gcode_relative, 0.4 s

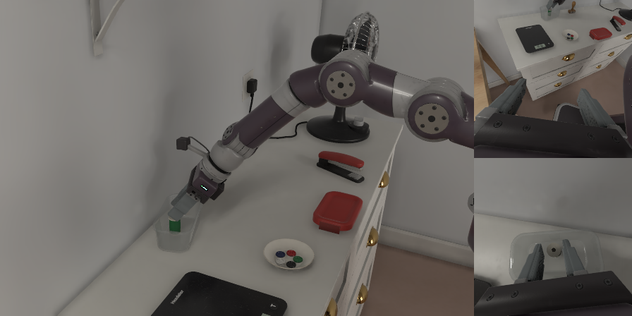R 536 -630 69, 56 -25 -79, -41 -91 0, 36. L 326 31 226, 17 -76 -63, -98 -19 -3, 94. Camera 818 390 733, -34 -82 -45, -93 36 4

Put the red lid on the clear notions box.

T1 G91 G1 X-16.7 Y8.1 Z47.3
T2 G91 G1 X-0.3 Y0.3 Z0.1
